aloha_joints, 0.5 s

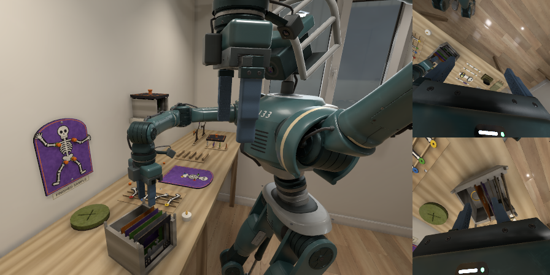R joints 88 3 -88 75 87 -91 32, 471 57 173, 0 0 -100, -64 77 0, 45. L joints 13 136 16 107 143 -100 23, 292 337 474, 0 0 -100, 0 100 0, 110. Torso joints 432. Base. Camera 370 621 537, -13 -95 -29, -99 13 3
[0.224, 2.375, 0.274, 1.860, 2.498, -1.751, 0.401, 1.00, 1.533, 0.046, -1.538, 1.311, 1.522, -1.590, 0.565, 0.41, 0.432, 0.000, 0.000, 0.000]

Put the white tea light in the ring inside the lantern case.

[0.226, 2.371, 0.269, 1.869, 2.494, -1.745, 0.404, 1.00, 1.502, 0.191, -1.533, 1.583, 1.503, -1.597, 1.060, 0.51, 0.435, 0.000, 0.000, 0.000]
